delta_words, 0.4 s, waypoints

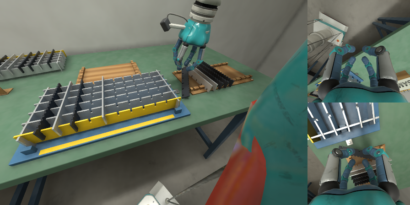R 102 169 362, -14 99 10, 66 2 75, 29, tips 0 -21 124, 21 0 123, 0 22 123, -21 0 123. L -478 103 -121, 0 100 0, -89 0 -45, 27, tips 0 21 123, 20 0 123, 0 -20 123, -20 0 123. Base. Head -44 44. Camera 268, 0 69 72, 100 0 0

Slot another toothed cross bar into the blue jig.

R right 53 down 25 away 17 tipaway 1 cw 11 tipleft 7 open 1t500500500i500500500m500500500r500500500 L right 0 open 1t500500500i500500500m500500500r500500500 B500500500
